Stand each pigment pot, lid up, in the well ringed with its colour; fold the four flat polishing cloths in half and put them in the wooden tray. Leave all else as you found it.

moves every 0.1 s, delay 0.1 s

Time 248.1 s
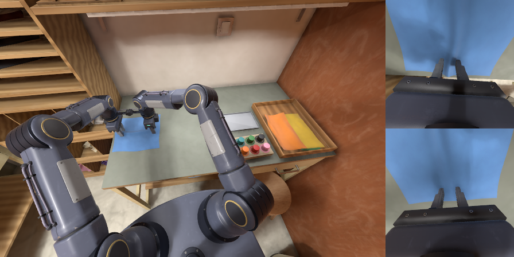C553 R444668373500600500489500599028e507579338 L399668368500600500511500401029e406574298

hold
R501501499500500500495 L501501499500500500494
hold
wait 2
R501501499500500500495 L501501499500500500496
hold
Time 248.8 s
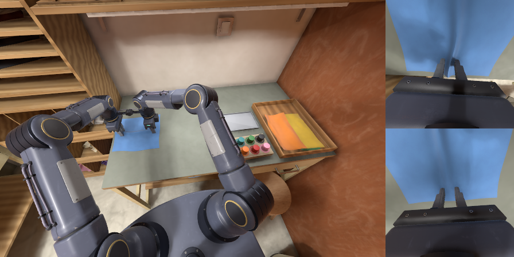C553 R444668373500600500489500599024e507579338 L399668368500600500511500401023e406574298

hold
hold
R501501499500500500495 L501501499500500500494
hold
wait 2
R501501499500500500493 L501501499500500500493
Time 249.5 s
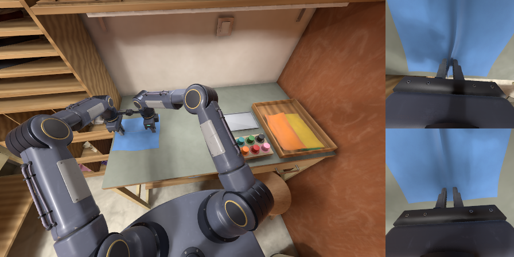C553 R444668373500600500489500599014e507579338 L399668368500600500511500401014e406574298

hold
hold
hold
R500501499500500500495 L501501499500501500495
hold
L501501499500500500500
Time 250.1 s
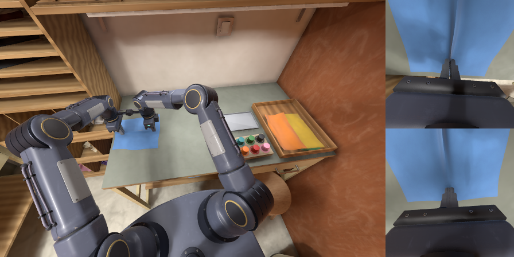C553 R444668373500600500489500599000e507579338 L399668368500600501510501401002e406574298

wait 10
R501499499
R501497499
R500494499
R500491499500500500510
R500492500
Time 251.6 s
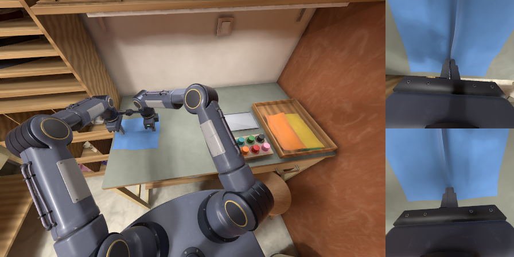C553 R444668373500600500489500599000e507579338 L399668368500600500511501401002e406574298

R501495500500500500523
hold
hold
hold
R501499500501500500513
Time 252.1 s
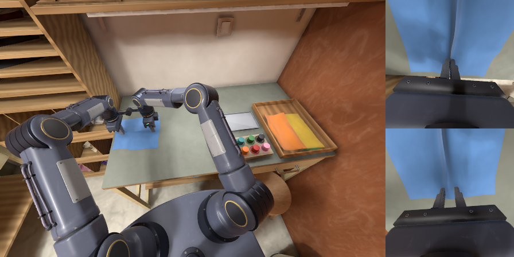C553 R444665373501600500489500599023e507578337 L399668368500600501511501401002e406574298

hold
hold
R500499500
R500499500500500501513
hold
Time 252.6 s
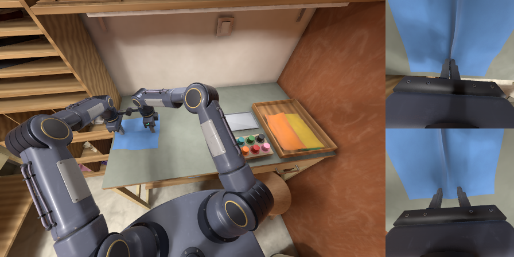C553 R444665373501600501489499599043e507578337 L399668368500600501511501401002e406574298

hold
hold
R501499499500500500509
hold
hold
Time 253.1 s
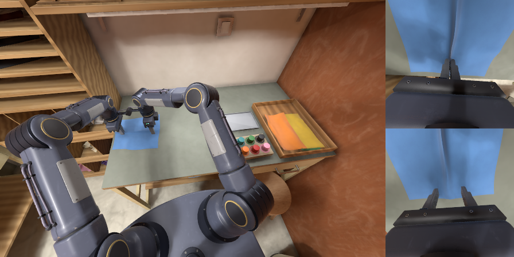C553 R444665373500600501489499599058e508577337 L399668368500600501511501401002e406574298

hold
R500500500
R500502500
R501504499
R501505499
R501505500
R500505500
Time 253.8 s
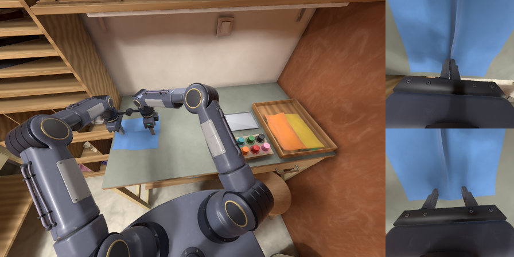C553 R444667373500600500489500599058e507578338 L399668368500600501511501401002e406574298

R500504500
R501503499
R501502499
hold
hold
R501502499500501501495
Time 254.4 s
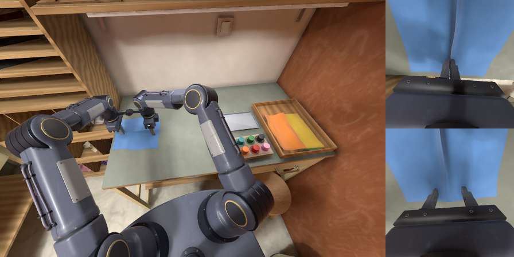C553 R443668373500600500489500599058e507579338 L399668368500600501511501401002e406574298

hold
R501502499500500500500
hold
hold
hold
R501502500501500500495
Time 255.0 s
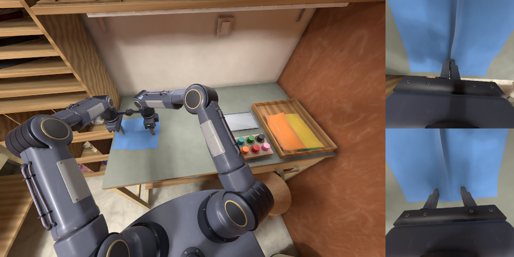C553 R443668373500600500490500599053e507579338 L399668368500600501511501401002e406574298

hold
hold
hold
R501502500500500500495
hold
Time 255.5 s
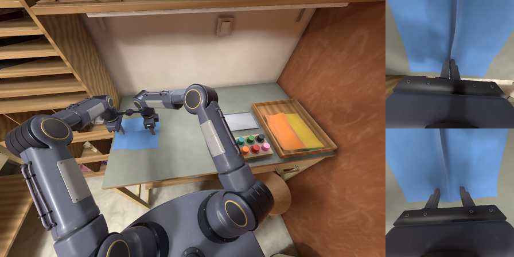C553 R443668373500600500490500599044e507579338 L399668368500600501511501401002e406574298

hold
hold
R501502500501500501495
hold
hold
hold
